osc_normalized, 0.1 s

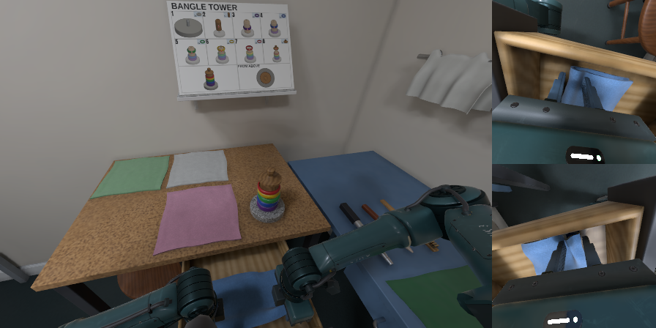R 274 -162 713, 0 1 -100, -100 0 0, 32. L 275 45 710, 0 1 -100, 100 0 0, 32. Base. Head -12 35. Camera 115 -18 1303, 80 -17 -57, -21 -98 0

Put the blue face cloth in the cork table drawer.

[0.000, 0.000, 0.000, 0.000, 0.000, 0.000, 0.42, 0.000, 0.000, 0.000, 0.000, 0.000, 0.000, 0.42, 0.000, 0.000, 0.000, 0.000, 0.000]
